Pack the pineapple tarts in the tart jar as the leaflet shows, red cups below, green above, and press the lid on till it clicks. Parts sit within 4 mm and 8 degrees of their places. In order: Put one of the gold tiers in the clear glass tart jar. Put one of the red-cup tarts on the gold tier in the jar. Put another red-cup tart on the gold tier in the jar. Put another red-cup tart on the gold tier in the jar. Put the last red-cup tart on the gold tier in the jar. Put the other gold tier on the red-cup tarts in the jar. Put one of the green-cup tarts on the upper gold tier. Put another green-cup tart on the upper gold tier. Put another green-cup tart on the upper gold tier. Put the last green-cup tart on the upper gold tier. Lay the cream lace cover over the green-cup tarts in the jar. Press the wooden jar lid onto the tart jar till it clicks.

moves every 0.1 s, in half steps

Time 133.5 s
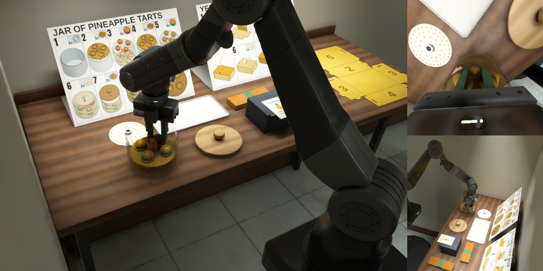C539 R473669453500600500596500472029e520546404

R503498499500500500511
hold
hold
hold
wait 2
R503494499
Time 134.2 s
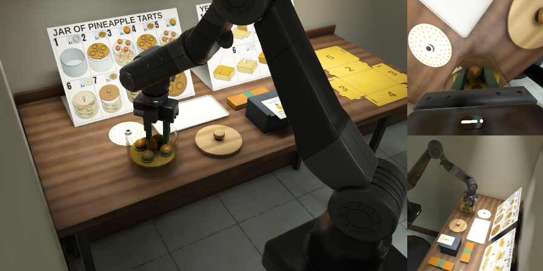C539 R473669453500600500596500472040e520547404

R503476499
R502454501499500502500
R499436502498506504500
R498428504496512505500
R494440510492518508500
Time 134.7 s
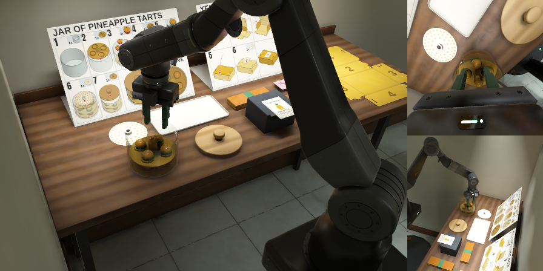C539 R473654454497600498594502467040e526541402

R489458515489526511500
R483472521488528512500
R479480524488528512500
R478490527488530512500
R475498529487530514500
